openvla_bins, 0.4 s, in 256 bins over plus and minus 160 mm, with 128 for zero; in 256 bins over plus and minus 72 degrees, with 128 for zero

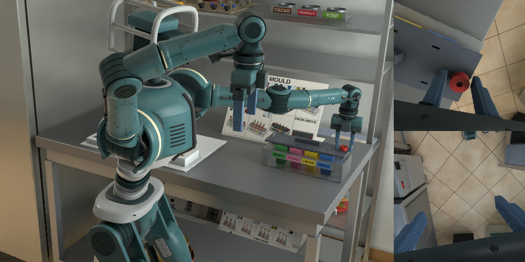R 111 -32 1290, -2 93 37, 33 -34 88, 110. L 552 60 2098, -2 93 36, 94 14 -30, 39. Base. Camera 930, 2 -93 -36

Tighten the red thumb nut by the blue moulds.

128 128 128 128 128 128 255 128 128 128 131 51 98 90 128 128 128
